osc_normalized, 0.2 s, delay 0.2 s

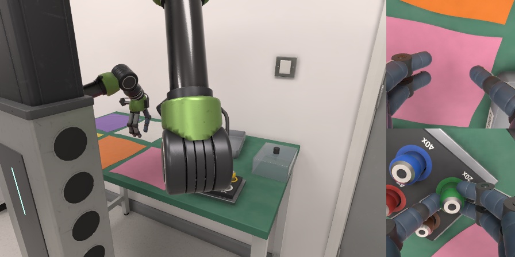R 254 -151 52, 0 0 -100, -80 60 0, 14, tips 0 -17 145, 12 14 146, -12 15 147. L 320 159 111, 0 0 -100, 98 17 0, 39, tips 0 29 145, 12 -27 146, -12 -28 146. Base. Camera -339 -539 469, 78 53 -35, 56 -83 0

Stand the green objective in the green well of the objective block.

[0.000, 0.000, 0.000, 0.000, 0.000, 0.000, 0.75, 0.000, -0.045, 0.013, 0.000, 0.051, 0.019, 0.000, 0.038, 0.012, 0.000, 0.000, 0.000, 0.000, 0.000, 0.000, 0.37, 0.000, 0.000, 0.000, 0.000, 0.000, 0.000, 0.000, 0.000, 0.000, 0.000, 0.000, 0.000]
